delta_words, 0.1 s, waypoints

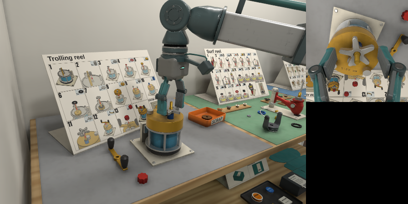R 55 190 524, 0 100 0, -66 0 -75, 67. Base. Camera 336, 1 32 95, 100 -3 0

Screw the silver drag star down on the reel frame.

R right 0 ccw 46 B500500500
